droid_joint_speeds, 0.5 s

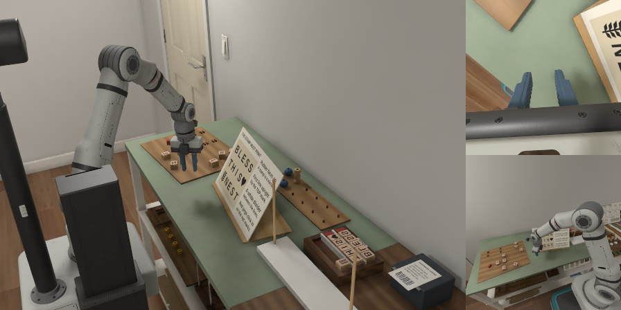R joints 54 28 111 -1 41 -18, 349 -400 112, -1 -1 -100, -58 -82 1, 31. Torso joints 546. Base. Camera -1179 66 978, 82 -34 -46, -41 -91 -5

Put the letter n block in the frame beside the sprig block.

[-0.39, 0.40, -0.72, 0.00, 0.32, 0.04, 0.72, 0.000, 0.000, 0.000, 0.000]
